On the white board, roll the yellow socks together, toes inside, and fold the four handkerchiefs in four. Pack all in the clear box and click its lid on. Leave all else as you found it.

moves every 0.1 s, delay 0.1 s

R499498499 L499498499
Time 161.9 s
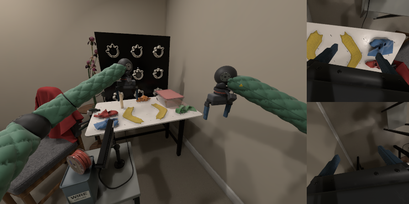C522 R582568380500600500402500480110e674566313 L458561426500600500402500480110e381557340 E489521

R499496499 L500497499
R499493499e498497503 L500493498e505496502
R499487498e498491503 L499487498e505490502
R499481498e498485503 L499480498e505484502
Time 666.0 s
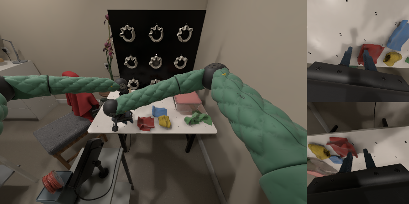C537 R462633380522590538403524498032e569544366 L459634412523597498596478516036e352543336 E502536

L476491503498481504500e495494495
L471490504498480504500e493495493
L467487505498480504500
L465487504498481504503
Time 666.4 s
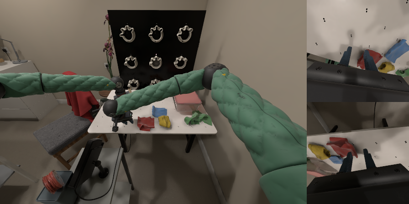C537 R462633380522590538403524498032e569544366 L448630414518598501589484542036e348539331 E502536

L464487504498481504500
L462487504498480504505
L463486504498480504500e492495491
L464487504498481504500e494495493
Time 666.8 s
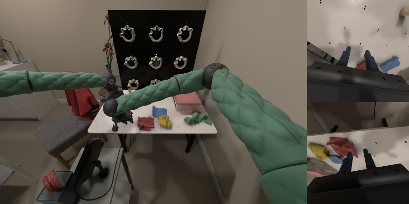C537 R462633381522590538403524498032e570544366 L433626416512599502575489566041e342537325 E502536

L467487504498481504500e495496494
L468489503498480504500e496497495
L473490503498480504500
L478491502498481504504
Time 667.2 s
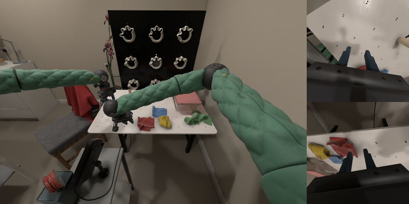C537 R462634381522590538403524498032e570545366 L420622418507600502554495584041e339534321 E502536

L484492501498481505500
L490494500498482504500
L496497499499488503500
hold
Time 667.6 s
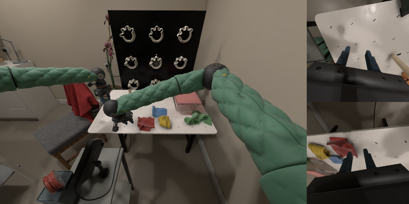C537 R462634381522590538403524498032e570545366 L413620419501600500530500595045e339533320 E502536

hold
hold
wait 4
L500498499
hold
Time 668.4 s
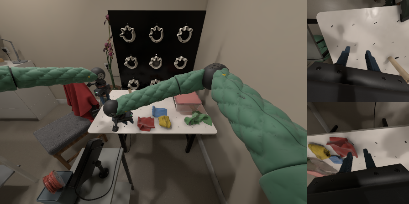C537 R462634381522590538403524498032e570545366 L413620419500600500529500596045e339533320 E502536

hold
hold
R502499500
R508500502500503500500
R520502507500508501500e509497499
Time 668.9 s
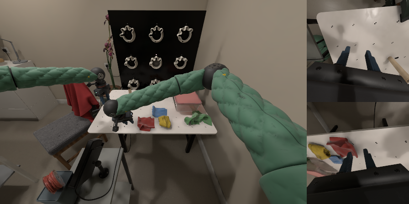C537 R463634381522590538403524500032e571545366 L413620419500600500529500596045e339533320 E502536

R534504513500514502500e517489498 Le505501506
R548505519501520503500e523484497
R562504522501526503500e530479495
R573505523502531503500e536475492
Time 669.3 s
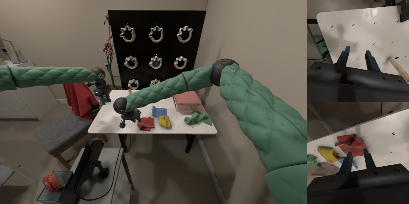C537 R484638390530590531407521531032e581537365 L413621419500600500529500596045e339532320 E502536

R582502524503536504500e542470488
R586499522504538505500e545469485
R587497519504540505500e544471483
R587495515504541505500e543473481
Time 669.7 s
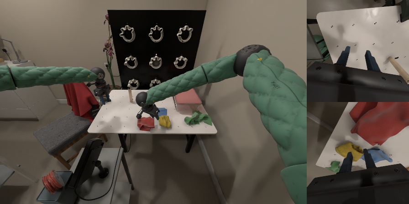C537 R515637398536591519431513571032e601522358 L413620419500600500529500596045e339532320 E502536

R582494510505539505500e540476480
R575493506505537504500e537479480 L500498499
R567493503505534504500e531484482
R554493501504528503500e524487485
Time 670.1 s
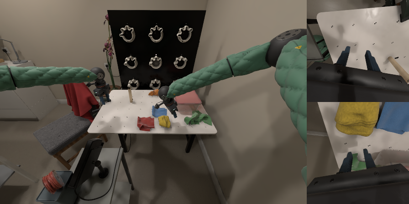C537 R545635402536593506476504597032e617512348 L412620419500600500529500596045e338532320 E502536

R542494500503522503500e518492488
R527496499502515502500e509497494
R515497499501508501500
hold
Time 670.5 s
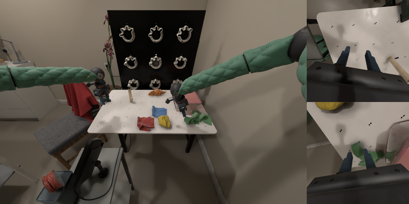C537 R558634402534594500499500600032e624507343 L412620419500600500529500596045e338532320 E502536

hold
hold
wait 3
R500499499
hold
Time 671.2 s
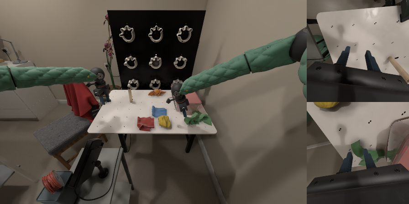C537 R558634402534594500499500600032e624507343 L412620419500600500529500596045e338532320 E502536

hold
hold
R503503498500500500509e499512505
R507507498500500500519e506520504
R511513497e513530503
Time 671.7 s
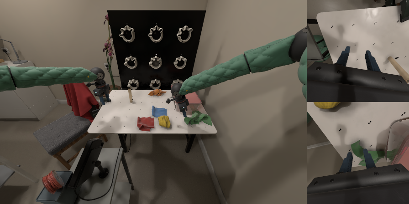C537 R558635402534594500499500600038e626510343 L412620419500600500529500596045e338532320 E502536

R513517497500500500511e517536502
R512519497e516539502
R509519498e514540502
R505518499e512541502
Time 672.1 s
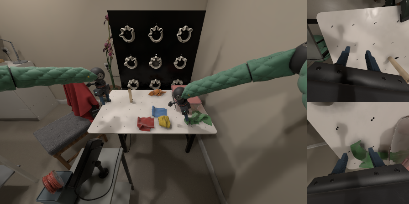C537 R562642401534594500499500600060e634523343 L412620419500600500529500596045e338532320 E502536

R502517499e506538504
R501515499e500527505
R501514499
R501512499
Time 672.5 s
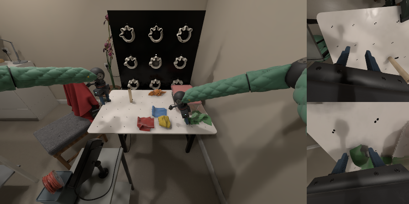C537 R563650401534594500499501600060e637533343 L412620419500600500529500596045e338532320 E502536

R501509499
R501505499
hold
hold
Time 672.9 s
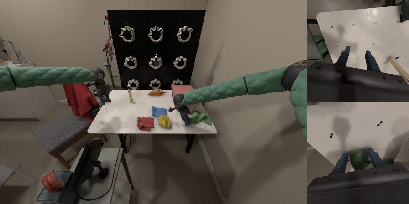C537 R563653401534594500499500600060e636535343 L412620419500600500529500596045e338532320 E502536

R500498498500500500491
hold
R501499499
hold
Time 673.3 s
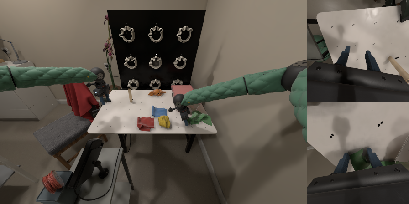C537 R563653401534594500499500600051e636535343 L412620419500600500529500596045e338532320 E502536

R501499499501501500492
hold
R501499499500500500500
R501499499
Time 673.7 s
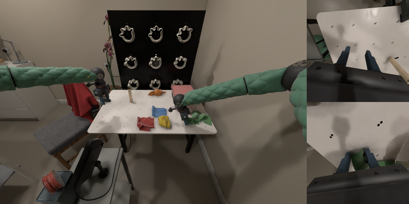C537 R563653401535594500500500600043e636535343 L412620419500600500529500596045e338532320 E502536

R501499499500500500490
hold
hold
hold
R500498499500500501490
